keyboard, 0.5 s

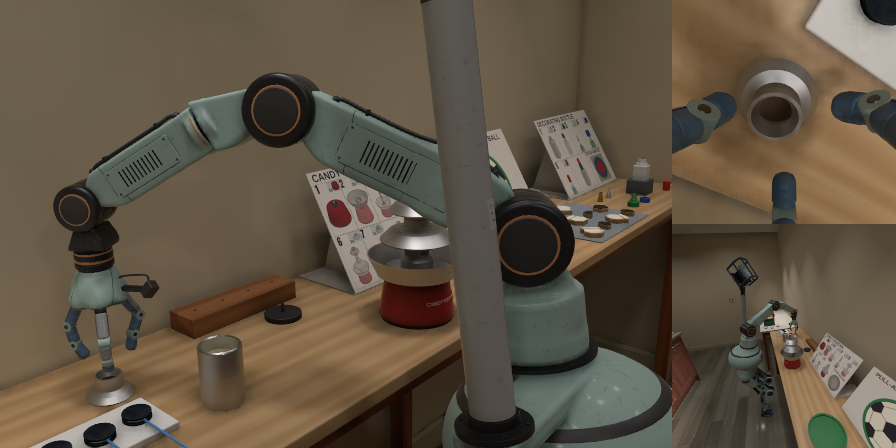R -389 487 988, 1 100 0, -66 1 -76, 67, tips 0 -42 146, 36 21 146, -36 21 146. Base. Camera 1369, -1 27 96, 100 3 0

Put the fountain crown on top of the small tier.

> f14
